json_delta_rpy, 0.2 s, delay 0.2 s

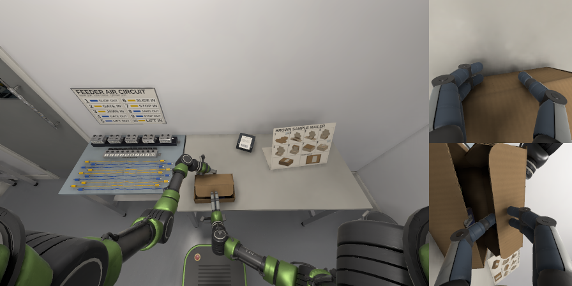R 406 2 928, 99 11 0, 0 0 100, 17, tips 0 -14 145, 12 19 145, -12 21 146. L 574 41 861, 21 -24 -95, -14 -97 22, 60, tips 0 40 145, 12 -38 146, -12 -37 147. Base. Head 0 52. Camera 107 0 1782, 61 0 -79, 0 -100 0

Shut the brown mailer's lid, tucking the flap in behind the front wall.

{"right": {"position": {"x": 14.5, "y": 0.5, "z": -5.1}, "rotation": {"roll": -0.4, "pitch": 4.3, "yaw": -0.1}, "grip": 0.22, "thumb": {"thumb_x": 0.0, "thumb_y": 4.5, "thumb_z": -0.5}, "index": {"index_x": 0.0, "index_y": -1.0, "index_z": -1.3}}, "left": {"grip": 0.51}}
